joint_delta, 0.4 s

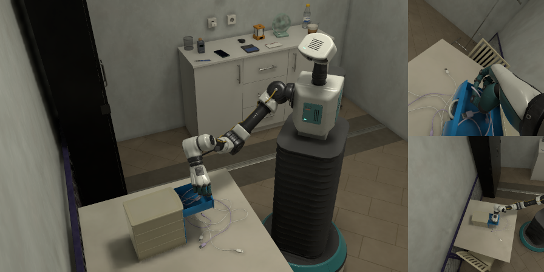R joints 43 29 88 57 -92 -31, 594 -323 222, 10 9 -99, 75 65 14, 0, tips 19 38 107, 21 50 108, 6 45 64, -10 42 57, -22 41 52. Torso joints 319. Camera 1717 260 1415, -73 -37 -57, -42 90 -5

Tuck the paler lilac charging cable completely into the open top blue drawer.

R500501500501500501500t500504498i499495497m500500500r500500500l501499500
